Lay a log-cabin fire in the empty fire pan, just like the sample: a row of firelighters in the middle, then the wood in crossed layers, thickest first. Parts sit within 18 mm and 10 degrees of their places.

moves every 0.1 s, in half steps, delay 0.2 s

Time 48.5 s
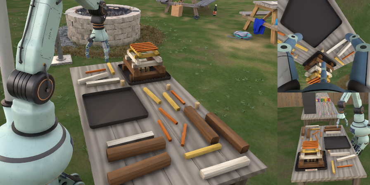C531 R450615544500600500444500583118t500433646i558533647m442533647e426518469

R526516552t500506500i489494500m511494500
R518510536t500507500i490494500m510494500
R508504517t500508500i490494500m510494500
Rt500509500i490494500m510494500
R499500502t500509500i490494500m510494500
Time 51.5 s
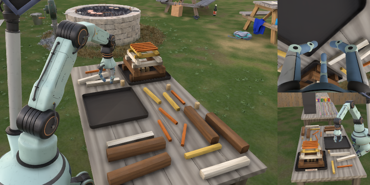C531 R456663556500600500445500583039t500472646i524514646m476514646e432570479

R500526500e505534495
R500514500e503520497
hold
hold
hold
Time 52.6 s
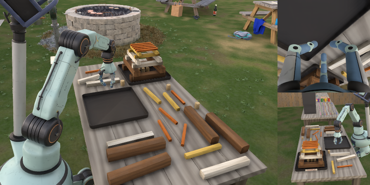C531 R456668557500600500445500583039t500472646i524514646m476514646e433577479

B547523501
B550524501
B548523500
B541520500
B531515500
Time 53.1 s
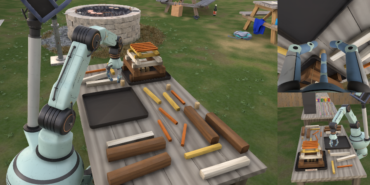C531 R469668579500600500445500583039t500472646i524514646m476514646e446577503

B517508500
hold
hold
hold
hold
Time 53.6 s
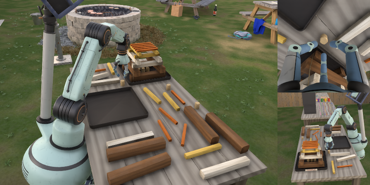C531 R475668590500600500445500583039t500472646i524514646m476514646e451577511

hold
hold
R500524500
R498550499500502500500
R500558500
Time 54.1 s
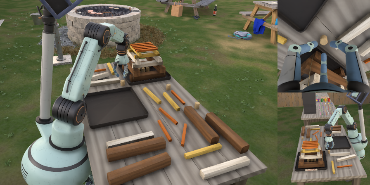C531 R475669589500600500445500583039t500472646i524514646m476514646e451577512

R500548500
R500536500
R500522500t500505500i496498500m504498500
R500514500
R500508500t500505500i496498500m504498500
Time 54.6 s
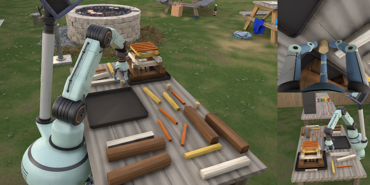C531 R475681589500600500445500584039t500473646i524514646m476514647e453580515

Rt500505500i496498500m504498500
Rt500501500i499499500m501499500
Rt500504499i494497498m506497498
Rt500501500i498499500m502499500
Rt500503499i496498499m504498499
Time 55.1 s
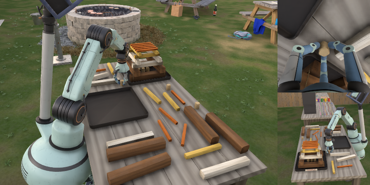C531 R475683589500600500445500584027t500479646i519511647m481511647e453581515

R500492500t500506498i493496497m507496497
R499482496t500508497i490494495m511494495
R491470479500502500500m510494495
R482464458m509495495
R475456438500504500500t500506497i492495496m508495496
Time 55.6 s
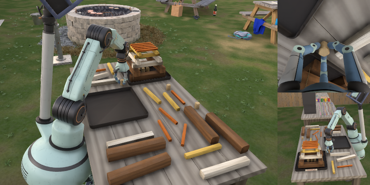C531 R475681589500600500445500584023t500481646i517510646m483510646e452580515

R472452425500508500500
R471454414500510500500
R471460406500512500500t500507497i491495496m509495496
R472468400499512502500
R475476396498512501500i490495495
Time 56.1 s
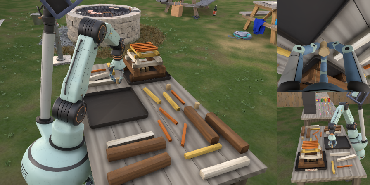C531 R467669569501600501451500587023t500481646i517510646m483510646e446564492

R477484397498514501500
R477490397498514501500
R478496395498512499500
R477502397498512499500
R478512408498508501500
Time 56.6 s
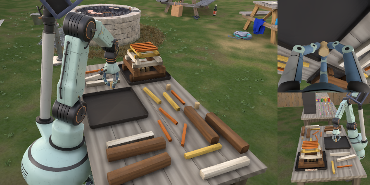C531 R461664544500600501461499592023t500481646i517510646m483510646e440558472

R483520421498506501500
R489522446
R493518469
R497510489
hold
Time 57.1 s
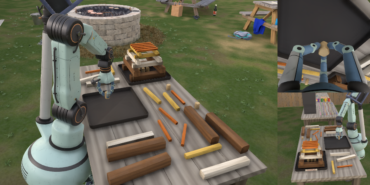C531 R456668521500600501467500595023t500481646i517510646m483510646e432556453

R500500500
hold
R500504500
R502526499
R502546499
R502550499
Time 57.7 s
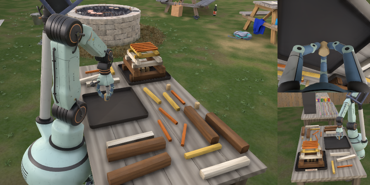C531 R456669520500600500467500595023t500481646i517510646m483510646e433556455

R502542499
R500530500
R500520500t500506498i493496497m507496497
R500512500t500502499i498499499m503499499
R500506500t500499500i501501500m499501500
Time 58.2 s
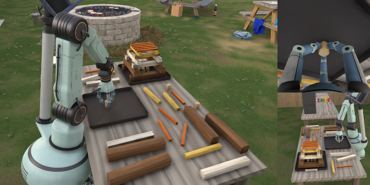C531 R457680520500600500467500595023t500481646i517510646m483510646e436556462

Rt500497500i503502500m497502500
Rt500496500i503502500m496502500
hold
Rt500497500i502501500
R500498500i502501500
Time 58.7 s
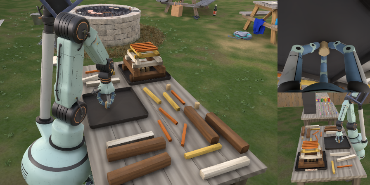C531 R457682520500600500467500595030t500477646i520512646m480512646e437556463

R500488500t500498500m499501500
R502474501
R508458502
R518448503t500498500i502501500m498501500
R545446503
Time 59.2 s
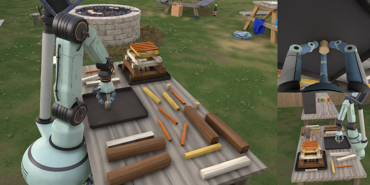C531 R457678520500600500467500595035t500474646i522513646m478513646e435556459

R575450507501502498500
R595460508501504498500
R604470506501506496500
R611478504502506494500
R609488503500508492500
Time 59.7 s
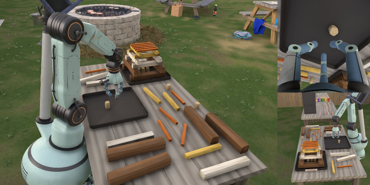C531 R474665522501600501469499595039t500473646i524514646m476514646e433556462

R609494501500508492500
R613498502502508492500
R611500502502508492500
R612500500500508492500
R612500500500510492500
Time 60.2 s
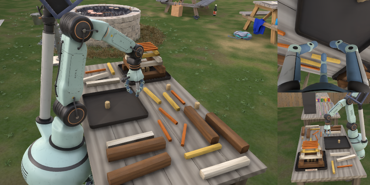C531 R504662522506600502476499597039t500472646i524514646m476514646e443559473

R614500500500510492500
R612500500502508492500
R612500500503508490500
R614500500501508490500
R614500500500510492500
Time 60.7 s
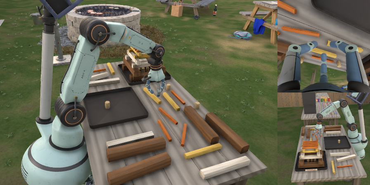C531 R534661522511599502483500599039t500472646i524514646m476514646e459566482

R612502500500510492500
R612506500500508492500
R610510499502506492500
R607514501502506494500
R603522500500506494500
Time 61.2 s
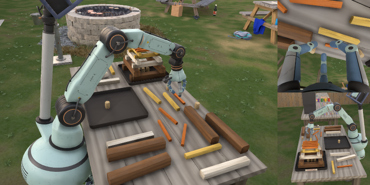C531 R565661522518598501491500600039t500472646i524514646m476514646e479580488

R591532501
R566532501
R539526502
R518514503
hold
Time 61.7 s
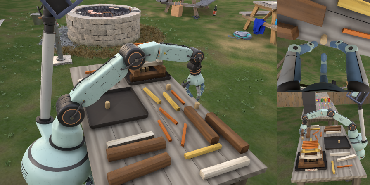C531 R588668522520598501494500600039t500472646i524514646m476514646e495598491

hold
hold
R501524502
R501548504
R501554504
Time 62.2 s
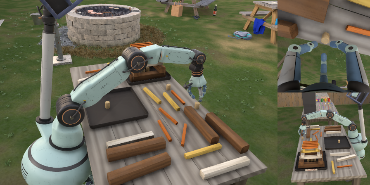C531 R589669522521598501494500600039t500472646i524514646m476514646e496600491

R499546502
R500534500
R500522500t500504500i497498500m504498500
R500512500
R500506500t500504500i497498500m504498500
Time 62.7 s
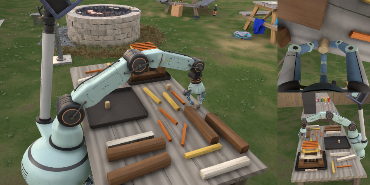C531 R589681523521598501494500600039t500473646i524514646m476514646e497602492

R500502500t500504500i497498500m504498500
Rt500504500i497498500m504498500
R500500500i497498500m503498500
Rt500501500m502499499
Rt500504498i494497497m506496497
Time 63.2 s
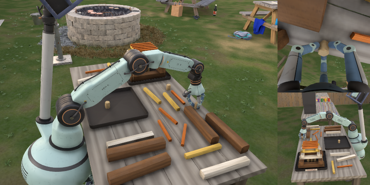C531 R589682523521598501494500600027t500479646i519511646m482511647e497603492

R500490500t500507497i491495495m510494495
R498480501t500507497i490494495
R479468511i491495496
R456460520i492495496
R432454524
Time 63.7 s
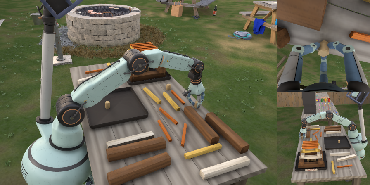C531 R589680523521598501494500600023t500480646i517510645m483509646e497602492

R413452523500502500500
R400460518500504500500
R394470510499506502500
R392480503499506502500
R389484498499508502500
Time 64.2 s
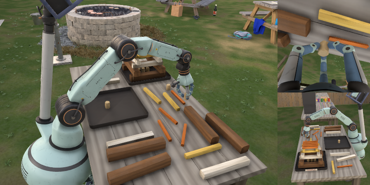C531 R567669528522598501496500600023t500480646i518510645m483509646e477580490

R388488494499508502500
R388490492499508502500
R388492492499508502500
R388492494501508502500
R390490494499508502500
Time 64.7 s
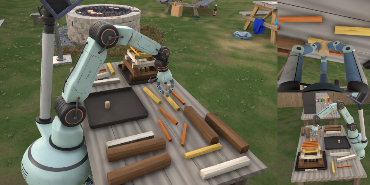C531 R537665527522598499503500600023t500480646i518510645m483509646e457565483

R390490494499508502500
R390490494499508502500
R390490494499510502500
R387492496499510502500
R387496496499508502500
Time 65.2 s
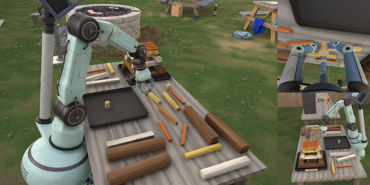C531 R507663525522598498511500599023t500480646i518510645m483509646e440558471

R389502498499506504500
R389510498499506504500t500507497i493494497m509496496
R399520499499506502500
R412526498
R436526500
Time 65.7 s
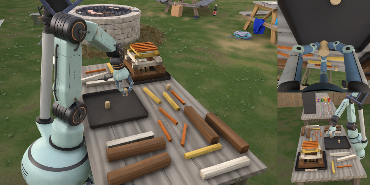C531 R477663524522598496518500598023t500480646i518510646m484509646e434556458

R461520500
R481512501
Ri491495496m508495496
hold
hold
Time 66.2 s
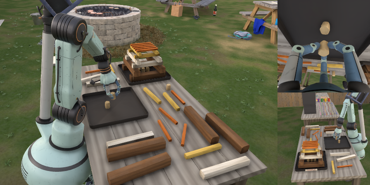C531 R465669523521598496519500598023t500480646i518509646m484510646e436556458

R501526498
R501550498
R500552500
R500542500
R499530498
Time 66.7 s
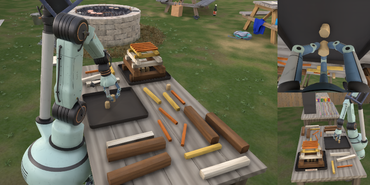C531 R465674523521598496519500598023t500480646i518510646m484510646e437556462

R498520499t500505498i493496497m506496498
R500512500t500502499i498499499m502499499
Rt500499500i501500500m499501500
R500502500t500497500i503501500m498502500
Rt500497500i503501500m497502500
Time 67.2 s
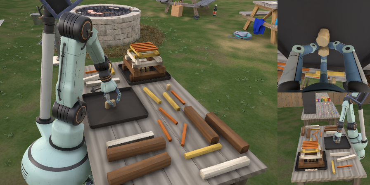C531 R465682523521598496519500598025t500480646i518510646m483510646e439557468

Ri502501500m498501500
Rt500498500i501501500m497501500
R500498500t500498500i501501500
R500488500m498501500
R502474501t500499501
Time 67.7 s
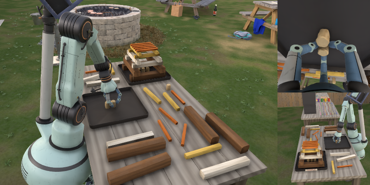C531 R465682523521598496519500598033t500476646i522512646m479512646e439557468

R506460502t500499501i501501501m499501501
R514452508500502500500t500497501i502502501m497501501
R538450522502502501500i502502500
R563450535501502502500t500498500m498501500
R579458545501506502500
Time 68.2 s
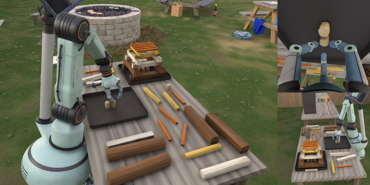C531 R469671525521598497519499598038t500473647i523513647m477513647e437556462

R588466552503508503500
R594474553505508503500
R592482553505510503500
R593490555506510502500
R593494557506510502500
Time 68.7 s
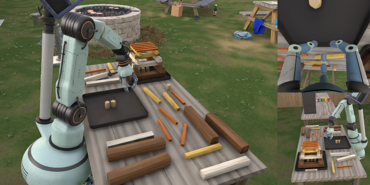C531 R492662539516599498526497596040t500472647i524514646m476514647e443559475

R595496558506510502500
R593498557506510502500
R593500557508510502500
R595502558508510502500
R595504556506510502500
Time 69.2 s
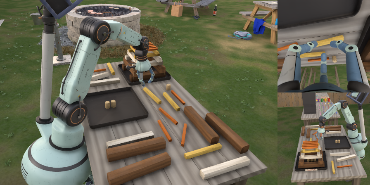C531 R517661554513599502535494593040t500472647i524514646m476514647e457568491

R595506558506510502500
R593508557506508502500
R591514557506506502500
R582522550504506501500
R570528543504504499500
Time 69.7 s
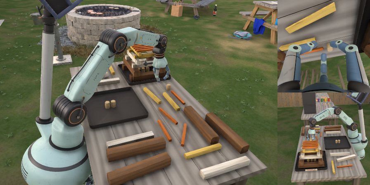C531 R542663570510599505543491590040t500472647i524514646m476514647e474587506

R548526531
R528520518
R513510507
hold
hold
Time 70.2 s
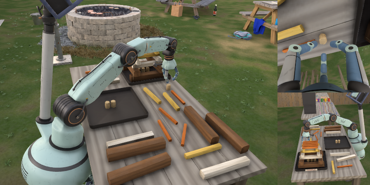C531 R553669577510599507545489589040t500472647i524514646m476514647e483603514

hold
R499524502
R499546502
R500554500
R500546500
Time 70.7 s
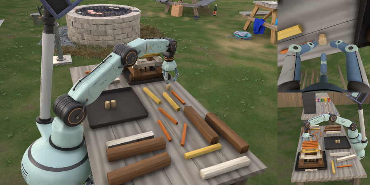C531 R553672577510599507545489589040t500472647i524514646m476514647e483603514

R498534499
R500522500t500506500i496498500m505497500
R500512500
R500506500t500506500i496498500m505497500
Rt500505500i496498500m505497500
